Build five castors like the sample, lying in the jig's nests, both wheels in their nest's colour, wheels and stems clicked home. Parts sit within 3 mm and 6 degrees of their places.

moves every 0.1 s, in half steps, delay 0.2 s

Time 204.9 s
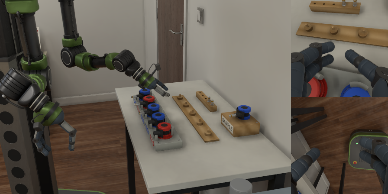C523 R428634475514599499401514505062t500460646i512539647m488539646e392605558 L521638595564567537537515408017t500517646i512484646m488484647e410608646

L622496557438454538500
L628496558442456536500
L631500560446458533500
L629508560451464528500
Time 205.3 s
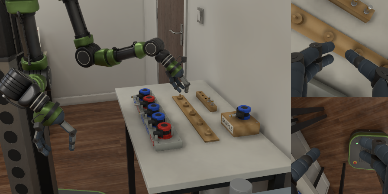C523 R428634475514599499401514505062t500460646i512539647m488539646e392605558 L539638603539589523559495419017t500517646i512484646m488484647e429605638

L618514557459470523500
L588522543470478518500
L556526527481484512500
L526520513491492505500
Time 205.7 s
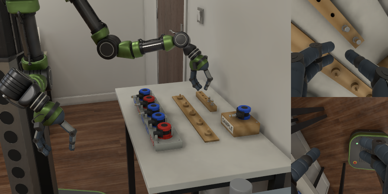C523 R429634475514599499401514505062t500460646i512539647m488539646e392605558 L565640614515599498579487440017t500517646i512484646m488484647e454596639

hold
hold
hold
hold
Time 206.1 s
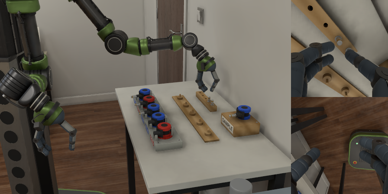C523 R428634475514599499401514505062t500460646i512539647m488539646e392605558 L570643616511599492583486445017t500517646i512484646m488484647e463591640

L500516498t500501500i500498500m500498500
L499532494
L501544494
L501544494
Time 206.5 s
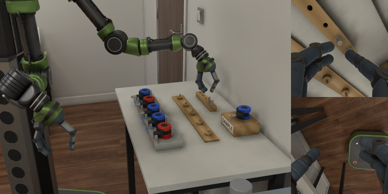C523 R428634475514599499401514505062t500460646i512539647m488539646e392605558 L570645616511599492583486445018t500518646i512483646m488483647e463591640

L501540496
L502532498
L500518500
hold
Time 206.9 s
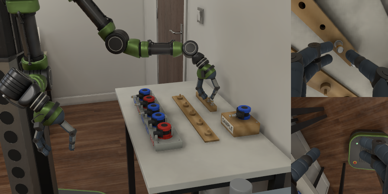C523 R428634475514599499401514505062t500460646i512539647m488539646e392605558 L571653615511599492583486445019t500518646i512482647m488482647e464590640

hold
L498498500
hold
Lt500492500i500505501
hold
Li500506500
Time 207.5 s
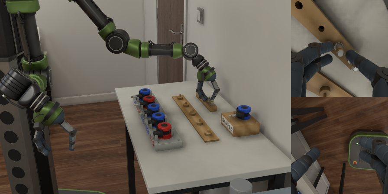C523 R428634475514599499401514505062t500460646i512539647m488539646e392605558 L571655615512599492583486445020t500518646i512482647m488482647e465590640

Li500506499
hold
Lt500499499i500506499
Lt500499498i500508498
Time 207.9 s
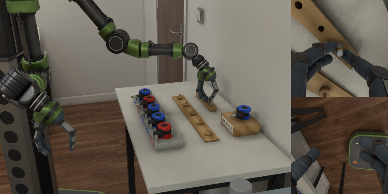C523 R428634475514599499401514505062t500460646i512539647m488539646e392605558 L571655614512599492583486445010t500511646i512487647m488482647e465590640

Lt500498498i500509498
Lt500497498i500509497
Lt500495498i500508496
Lt500494499i500507497
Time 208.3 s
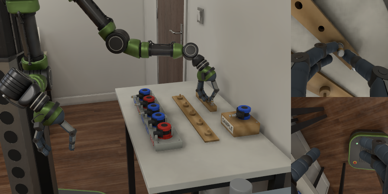C523 R428634475514599499401514505062t500460646i512539647m488539646e392605558 L571655615512599492583486445009t500512645i512490647m488482647e465590640

hold
hold
hold
L498486500
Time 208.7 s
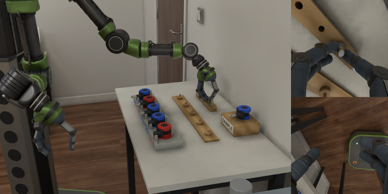C523 R428634475514599499401514505062t500460646i512539647m488539646e392605558 L571655615512599492583486445008t500511646i512490647m488482647e465590640

L498472500
L498456498502502498500
L491448495506504497500
L469440478513510492500
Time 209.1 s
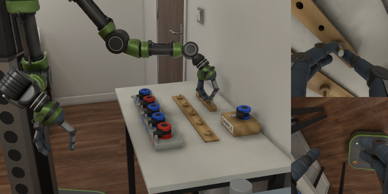C523 R428634475514599499401514505062t500460646i512539647m488539646e392605558 L571653615512599492583486445008t500511646i512490647m488482647e464590640

L440438457522518485500
L407450435532524480500
L387466420539530475500
L376484411547536472500
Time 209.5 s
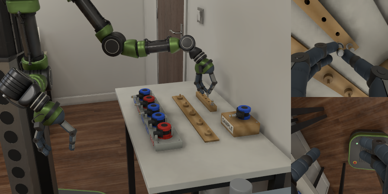C523 R429634475514599499401514505062t500460646i512539647m488539646e392605558 L567643611516599499579486440008t500511646i512490647m488482647e458594638

L373494407552542467500
L375500409558544464500
L378504413561548460500
L381504418563550460500
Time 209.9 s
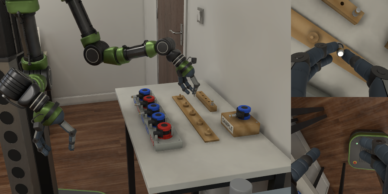C523 R428634475514599499401514505062t500460646i512539647m488539646e392605558 L546639596535591520562493422008t500511646i512490647m488482647e437603634

L383504420563550460500
L383504422563550460500
L383506420563550458500
L381508418563548460500
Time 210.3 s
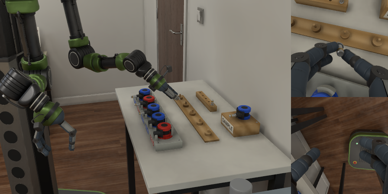C523 R428634475514599499401514505062t500460646i512539647m488539646e392605558 L525639581565567536536515408008t500511646i512490647m488482647e420607637

L378510417559546460500
L376520417556542465500
L381532420549538470500
L396550431541532475500
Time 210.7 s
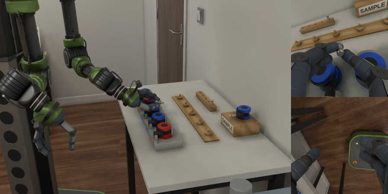C523 R428634475514599499401514505062t500460646i512539647m488539646e392605558 L504639566589533532516544412008t500511646i512490647m488482647e413607641

L416566444533528478500
L445570465526520485500
L469562482517514490500
L487538496509508495500
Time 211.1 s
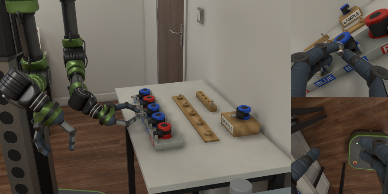C523 R428634475514599499401514505062t500460646i512539647m488539646e392605558 L485647553598509518508565425008t500511646i512490647m488482647e412607638

L496518501
hold
hold
hold
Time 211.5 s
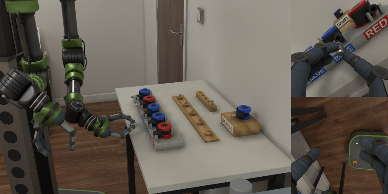C523 R428634475514599499401514505062t500460646i512539647m488539646e392605558 L481655550599502512507571430008t500511646i512490647m488482647e412607634

hold
L513498504
L527498507498498500500
L533498508
L529498506
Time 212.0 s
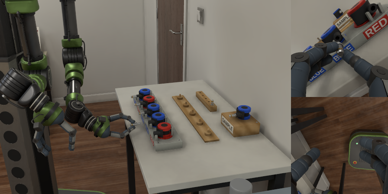C523 R428634475514599499401514505062t500460646i512539647m488539646e392605558 L481655551599502512506571430008t500511646i512490647m488482647e412607635

L523500507
L521500505
L519498508
L521498507
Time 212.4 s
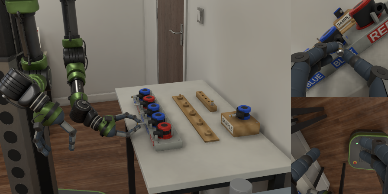C523 R428634475514599499401514505062t500460646i512539647m488539646e392605558 L487655551599503512507570429008t500511646i512490647m488482647e413607634

L519498508
L519498508
L513498504
hold
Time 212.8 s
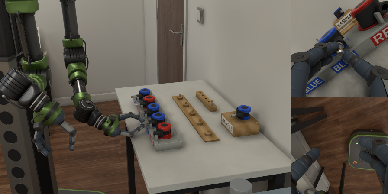C523 R428634475514599499401514505062t500460646i512539647m488539646e392605558 L491655552599503512507570429008t500511646i512490647m488482647e413607634

hold
hold
Lt500500499i500500499
Lt500500499i500500499
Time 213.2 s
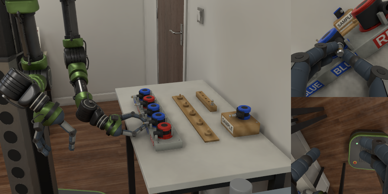C523 R428634475514599499401514505062t500460646i512539647m488539646e392605558 L493655553599503512507570429008t500511646i512490647m488482647e413607634

Lt500501500i500499500m500499500
Lt500502500i500499500m500497500
Lt500503500i500498500m500496500
Lt500504500i500497500
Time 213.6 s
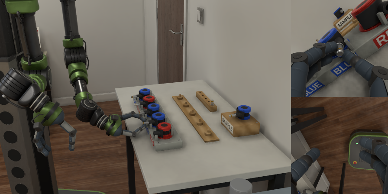C523 R428634475514599499401514505062t500460646i512539647m488539646e392605558 L493655553599503512507570429010t500512645i512488647m488482647e413607634

Lm500499500
Lt500503500i500496500m500503500
Lm500505500
Li500499500
Lm500503500
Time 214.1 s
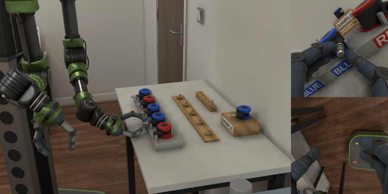C523 R428634475514599499401514505062t500460646i512539647m488539646e392605558 L493655553599503512507570429017t500516646i512485647m488479647e413607634

L484498500i500500499
L471498496
L466490498500498500500
L472482504
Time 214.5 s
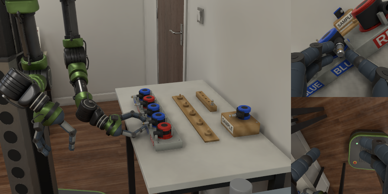C523 R428634475514599499401514505062t500460646i512539647m488539646e392605558 L492655553599503512507570429017t500517645i512484647m488483647e413607634

L485476508
L498476512500498500500
L509484511
L518494512
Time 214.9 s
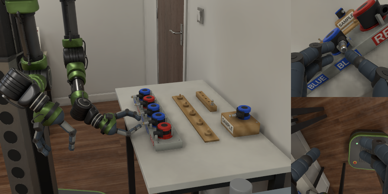C523 R428634475514599499401514505062t500460646i512539647m488539646e392605558 L487653553599503513507570429017t500517645i512484646m488484647e412607636

L524500511
L530504514
L528504517
Lt500501502
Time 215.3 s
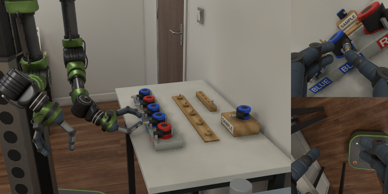C523 R428634474514599499401514505062t500460646i512539647m488539646e392605558 L489651553599503513507570429016t500517645i512484646m488484647e412607637

hold
Lt500502503
Lt500503503
L524504513
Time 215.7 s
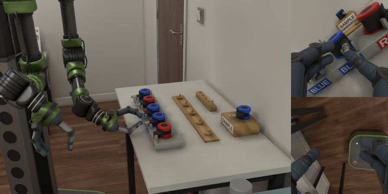C523 R427634474514599499401514505062t500460646i512539647m488539646e392605558 L489651554599504512506570429015t500515644i512484646m488484647e412607638

L509502511t500504503
L491498509
L470490506498492500500t500504503
L458480499494492503500
